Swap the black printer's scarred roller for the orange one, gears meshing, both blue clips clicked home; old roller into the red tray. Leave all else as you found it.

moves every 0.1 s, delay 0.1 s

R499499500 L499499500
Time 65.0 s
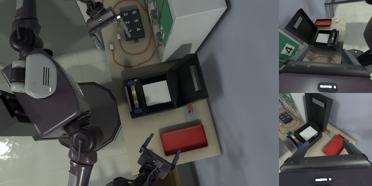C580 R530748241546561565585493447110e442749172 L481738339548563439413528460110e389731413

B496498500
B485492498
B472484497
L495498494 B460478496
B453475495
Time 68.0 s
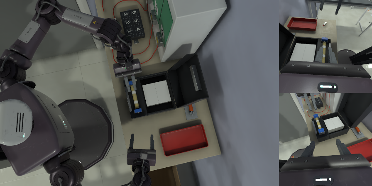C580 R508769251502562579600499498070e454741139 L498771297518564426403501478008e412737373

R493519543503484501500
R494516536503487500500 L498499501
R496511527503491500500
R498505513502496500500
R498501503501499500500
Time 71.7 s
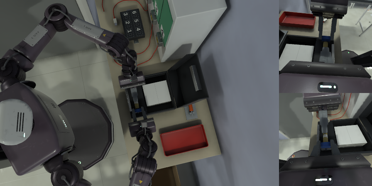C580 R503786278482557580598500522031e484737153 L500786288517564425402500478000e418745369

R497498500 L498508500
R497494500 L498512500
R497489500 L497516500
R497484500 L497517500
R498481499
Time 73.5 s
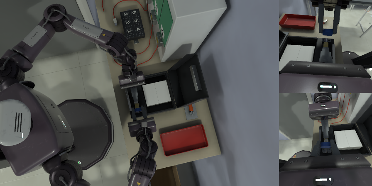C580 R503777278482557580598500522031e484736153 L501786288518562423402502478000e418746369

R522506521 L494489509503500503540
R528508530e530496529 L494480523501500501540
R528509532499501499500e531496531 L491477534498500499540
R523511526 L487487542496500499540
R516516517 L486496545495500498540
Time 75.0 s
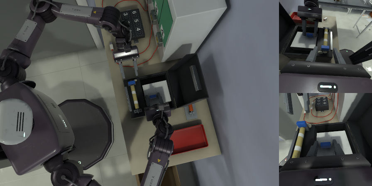C580 R521792296482557580598500521046e501738171 L494779315518557420403500478050e404741377

hold
hold
hold
R498499499
R497499499
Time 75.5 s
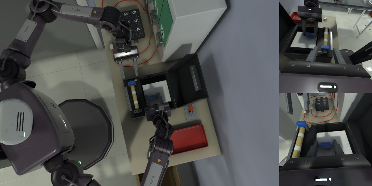C580 R521793296482557580598500521046e501738171 L494779315518557420403500478050e404741377

hold
hold
hold
hold
R499499500
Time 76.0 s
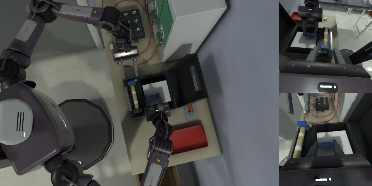C580 R520792295482557580598500521046e501738171 L494779315518557420403500478050e405741377

hold
R499498500
R499489497
R497479495500500500492
R486477495499500499500
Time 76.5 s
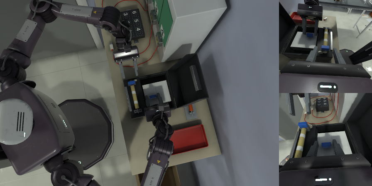C580 R520789295482557580598500521046e500738170 L494779315518557420403500478050e404741377

R472482497498500499500 L498499500
R463486500497500499500
R460489501497500499500
R466492501498500500500
R475494501499500500500
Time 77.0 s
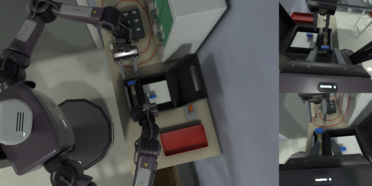C580 R504781294483561578598500521038e497736166 L494779315518557420403500478050e404741377

R486497500499500500500
hold
hold
hold
hold
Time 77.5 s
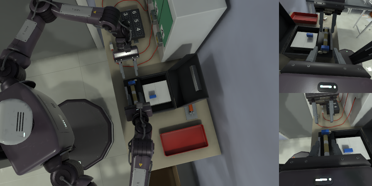C580 R499780294484562577598500521038e497736166 L494779315518557420403500478050e405741377

R498510503 L501507491
R497520507500499500500 L502515484
R498522506e507502509 L503516483
R498518504 L503513486
R499510502 L500507491
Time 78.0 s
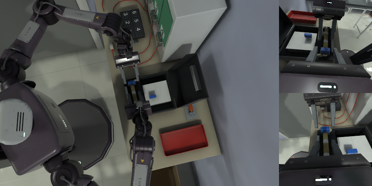C580 R499788296483562577598500522038e499737168 L496785309518557420402500478050e406744376

R498503500
hold
R498499500500500500462 L499499500500500499460
R499499500 L499499500500500499460
L499499500500500500460
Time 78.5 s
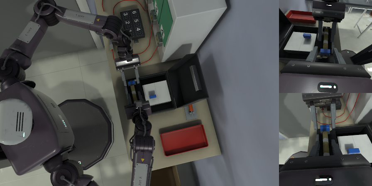C580 R499790296483562577598500522038e499737169 L496786308519557420403500478050e407745375

hold
L499499500500500500460
L498500500500500500467
hold
hold
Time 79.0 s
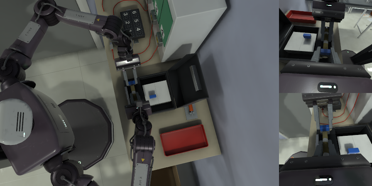C580 R499790296483562577598500522017e499737169 L496786308518557420403500478031e407745375

hold
hold
R498503500
R498507500 L498499500
R498511500 L498495500
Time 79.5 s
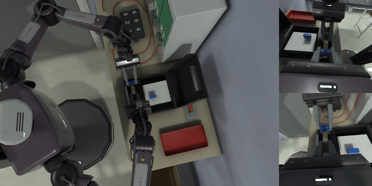C580 R499790296483561577598500522017e499737169 L496786308519557420403500478031e407745375

R499514500 L498491500
R499515500 L498486500
L499484500
L501489501
L502488501
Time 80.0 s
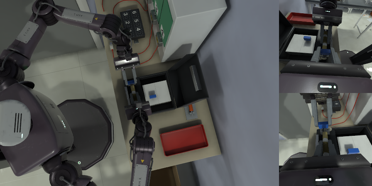C580 R499790296483559579598499522017e499738168 L495782307518557420403500478031e407744375

R498515500 L501486501
R498514500 L499485503
R498510500 L496488514
R498505500 L494492525
R498499500 L493495528
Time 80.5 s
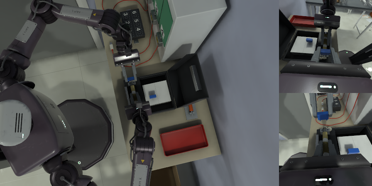C580 R499790296483559579598499522017e499738168 L495775311519557420403500478031e407740376

R498493500 L493495523
R498486500 L495497512
R498481499 L497498503
R499480499
R500482499
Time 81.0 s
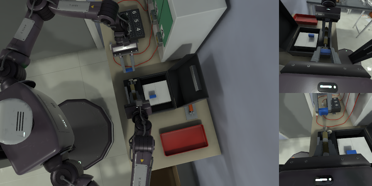C580 R499784297483562577598500522017e499736169 L493774320518557420403500478031e403738377

R500489500
R499496500
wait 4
L499500499
hold
hold
hold
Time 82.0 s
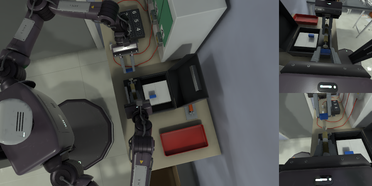C580 R499780296483562577598500522017e499735168 L493774319518557420403500478031e403738377

R508501486500505500500
R519502471499510499500
R526502460499513499500
R529503457499514500500
R530504455500515500500
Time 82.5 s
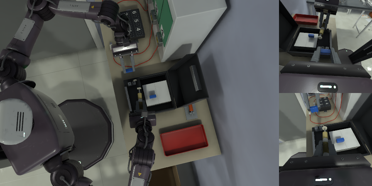C580 R508781283495562578600500507017e491736159 L493774319518557420403500478031e403738377

R531505456500516500500
R533505458500516500500
R535506461500516500500e477504487
R533507468500517500500
R530507476499517500500
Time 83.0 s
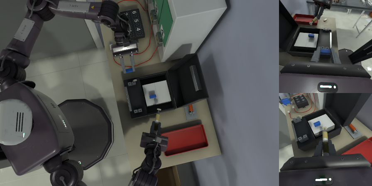C580 R527785260518562576597500476017e472737146 L493774319518557420403500478031e403738377

R525507482498518501500
R523505486498519501500
R521505489498519500500
R521505490498519500500
R521505490499519500500
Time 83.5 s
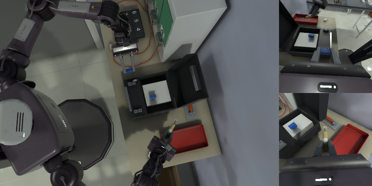C580 R541789252542565564583500445017e470737144 L493774319518557420403500478031e403738377

R522505491499519500500
R522506491500518499500
R522506492500518498500
R523507492501519498500
R522506492501518498500
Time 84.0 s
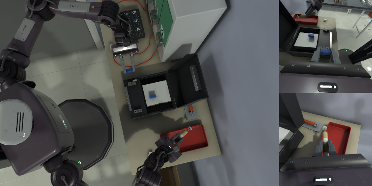C580 R554792247562564545559500419017e476737147 L493774319518557420403500478031e403738377

R517504493501515498500
R511502495501511498500
R506501497501506498500
hold
hold
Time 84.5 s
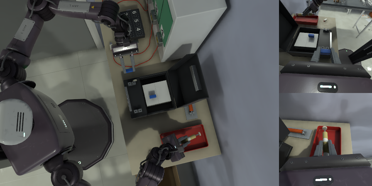C580 R561795244572561532540500409017e482737151 L493774319518557420403500478031e403738377

hold
R499508501
R500517501
R500519501500500500500
R500516501
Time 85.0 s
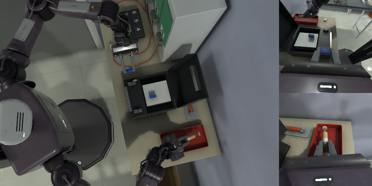C580 R562800244572562532541500409017e482738152 L493774319518557420403500478031e403738377

R499512501
R498509500500500500513
hold
R499500500
hold
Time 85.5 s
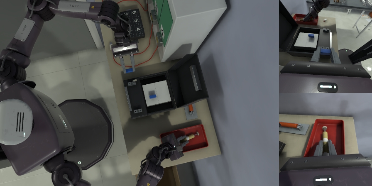C580 R562805244572562532541500409017e484738153 L493774319518557420403500478031e403738377

hold
hold
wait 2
R499489502500498500500
R501479505500495500500
R503477511500490500500
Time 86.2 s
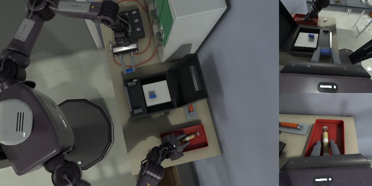C580 R562804244571562533542500409030e483738153 L493774319518557420403500478031e403738377

R505481517500485500500
R506484521501482500500
R506486521501482499495
R505490518500482500500
R503494515499482501500
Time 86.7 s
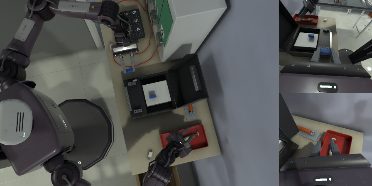C580 R565794253560561551565501424030e485738153 L493774319518557420403500478031e403738377

R501498513499483501500
R501499513499483501500
R501499512499482501500e515496514 Le502501499
R501499513499482501500
R502499513500483500500
